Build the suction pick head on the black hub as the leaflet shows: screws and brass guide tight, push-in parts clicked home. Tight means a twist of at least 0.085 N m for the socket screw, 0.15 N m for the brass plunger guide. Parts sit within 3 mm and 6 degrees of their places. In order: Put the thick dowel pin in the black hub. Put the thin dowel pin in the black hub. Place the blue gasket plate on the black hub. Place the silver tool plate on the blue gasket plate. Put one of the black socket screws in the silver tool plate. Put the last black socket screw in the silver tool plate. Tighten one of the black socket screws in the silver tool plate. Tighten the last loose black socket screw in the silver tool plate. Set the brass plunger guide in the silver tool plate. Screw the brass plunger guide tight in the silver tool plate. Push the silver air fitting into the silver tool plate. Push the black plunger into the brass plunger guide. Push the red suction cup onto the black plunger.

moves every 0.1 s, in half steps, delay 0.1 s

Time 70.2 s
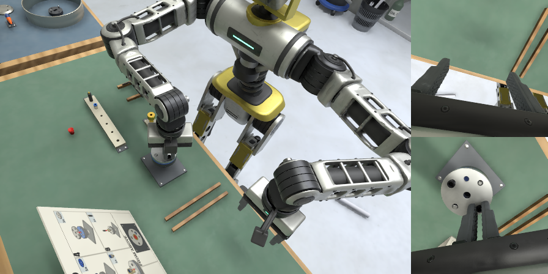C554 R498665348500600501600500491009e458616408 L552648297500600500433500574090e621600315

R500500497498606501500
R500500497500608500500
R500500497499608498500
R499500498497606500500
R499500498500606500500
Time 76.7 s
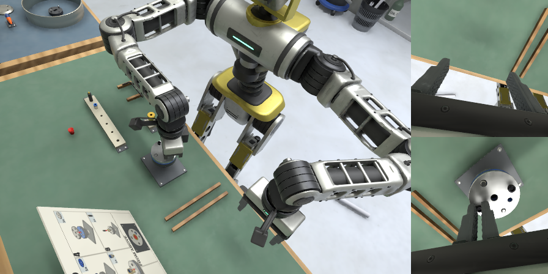C554 R497665348500600500497500600008e457613408 L552648297500600500433500574090e621601315

R502500499500606500500e500512503
R502500499499606498500
R502500499499608498500
R502500499500608500500
R502500499500606500500
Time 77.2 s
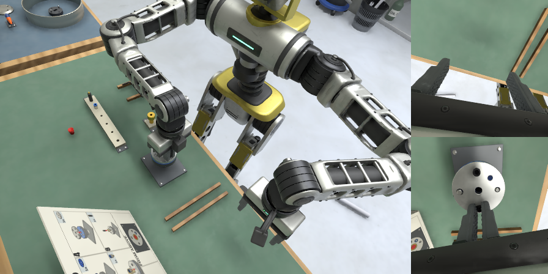C554 R497665348500600501582500557008e458615408 L552648297500600500433500574090e621601315

R500500497500606500500
R500500497497606500500
R500500497497608500500
R500500497499608498500
R500500497500606500500
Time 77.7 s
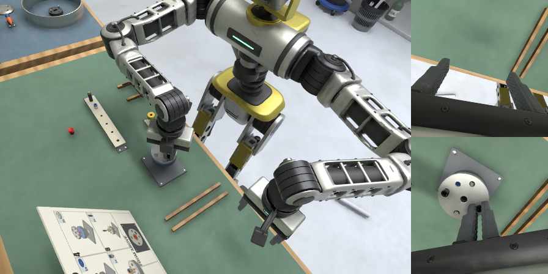C554 R498665348500600500593500462008e458617408 L552648297500600500433500574090e621601315

R500500497500606500500
R499500498500608500500
R499500498500608500500
R499500498498606501500
R499500498498606501500
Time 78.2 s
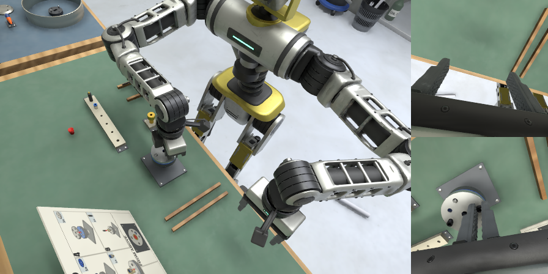C554 R498665348500600500519500402008e458619408 L552648297500600500433500574090e621601315

R499500498500608500500
R499500498499608498500
R499500498499600498500
R499500498500562500500
R499500498500522500500
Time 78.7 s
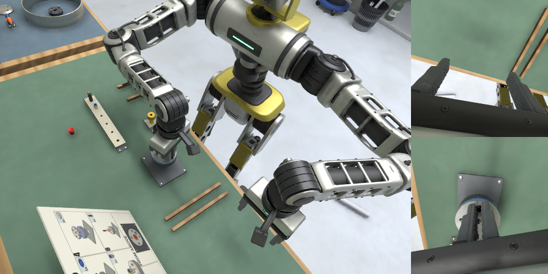C554 R498665348500600500438500422008e459621408 L552648297500600500433500574090e621601315

R500500500500504500500
hold
hold
R500500500500498500515
R500500500500500500510
hold
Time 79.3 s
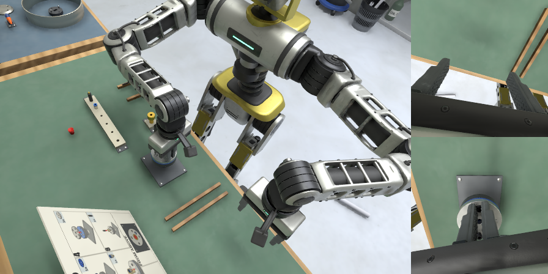C554 R498665348500600500437500423022e459621408 L552648297500600500433500574090e621601315

hold
R500500500500492500500
R500500500500454500500
R500500500500416500500
R500500500500398500500
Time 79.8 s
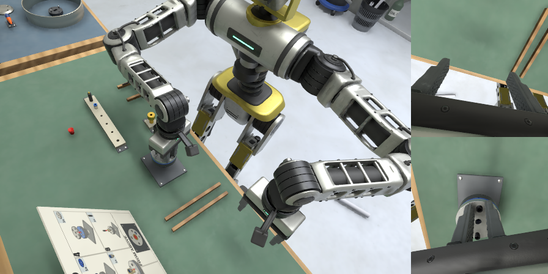C554 R498666348500600500456500410018e459620408 L552648297500600500433500574090e621601315

R498500501500394500500
R500500500500392500500
R500500500498392501500
R500500500498394501500
R500500500500394500500
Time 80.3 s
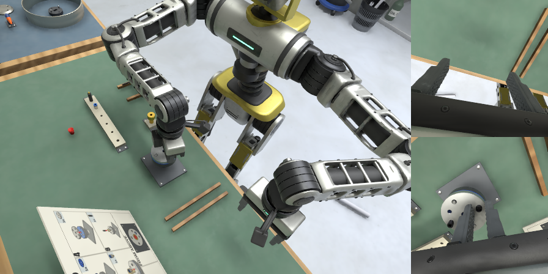C554 R498666348500600500551500414018e458617408 L552648297500600500433500574090e621601315

R500500500500394500500
R500500500500392500500
R500500500501392502500
R500500500500394500500
R500500500500394500500
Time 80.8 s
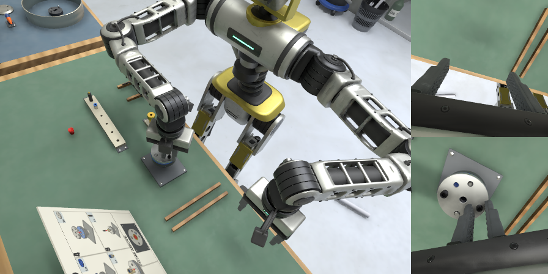C554 R498666348500600500600500495018e458615408 L552648297500600500433500574090e621601315

R500500500500394500500
R500500500500392500500
R500500500500392500500
R500500500500394500500
R500500500500394500500
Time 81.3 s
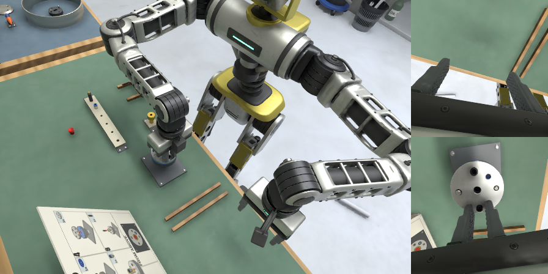C554 R498666348500600500558500581018e458613408 L552648297500600500433500574090e621601315

R500500500500392500500
R500500500500392500500
R500500500500394500500
R500500500500394500500
R500500500500394500500
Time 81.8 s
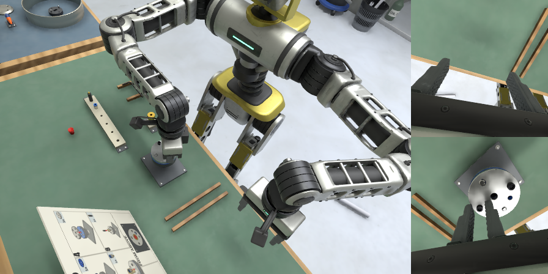C554 R498666348500600500455500589018e457612408 L552648297500600500433500574090e621601315

R500500500500394500500
R500500500500392500500
R500500500500392500500
R500500500500394500500
R500500500500402500500
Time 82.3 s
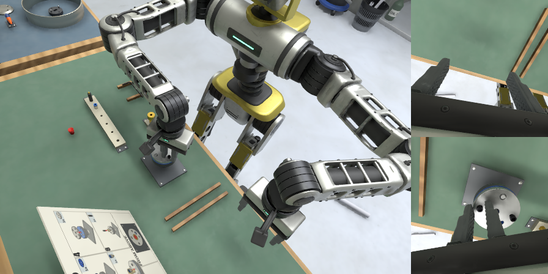C554 R498666348500600500402500520018e457611408 L552648297500600500433500574090e621601315

R500500500500438500500
R500500500498476501500
hold
hold
R499500498501502502482
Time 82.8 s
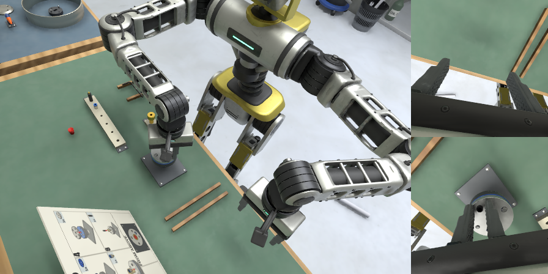C554 R498666348500600499402500482018e457611408 L552648297500600500433500574090e621601315

hold
R500500500500500500500
hold
hold
hold
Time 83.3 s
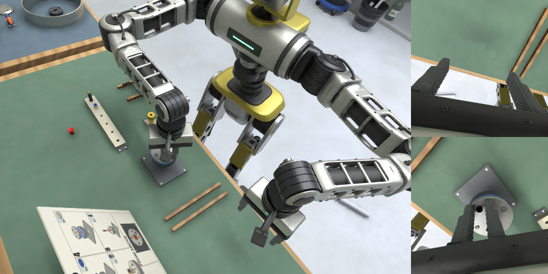C554 R498666348500600500402500482009e457611408 L552648297500600500433500574090e621601315

R500500500500508500500
R500500500500544500500
R500500500502584499500
R500500500500602500500
R500500500499606498500e502514499
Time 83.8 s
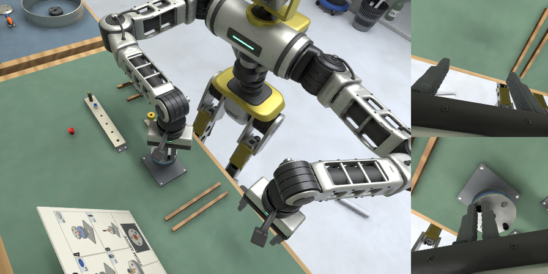C554 R497666348500600500403500524009e457611408 L552648297500600500433500574090e621601315

R500500500499606498500
R500500500499606498500
R500500500500608500500
R502500499500608500500
R502500499500606500500
